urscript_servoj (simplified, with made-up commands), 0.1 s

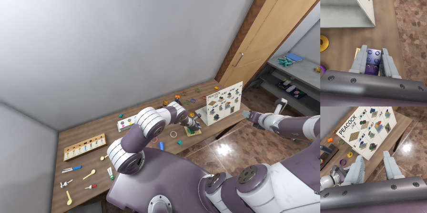R joints 30 5 8 129 97 21 60, 462 -326 418, 71 1 -70, 1 -100 0, 43. L joints -29 57 49 52 134 28 22, 509 -143 74, 39 -59 -70, -84 -55 -1, 30. Torso joints 817. Base. Camera 12 23 904, 56 20 -80, 34 -94 0
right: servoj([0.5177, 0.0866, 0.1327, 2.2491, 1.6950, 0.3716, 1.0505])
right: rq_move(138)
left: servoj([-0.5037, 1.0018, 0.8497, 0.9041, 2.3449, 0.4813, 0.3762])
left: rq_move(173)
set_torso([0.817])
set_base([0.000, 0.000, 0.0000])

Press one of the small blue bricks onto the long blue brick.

left: servoj([-0.5050, 1.0123, 0.8494, 0.8952, 2.3494, 0.4817, 0.3724])
left: rq_move(255)
set_base([0.000, 0.000, -0.0002])
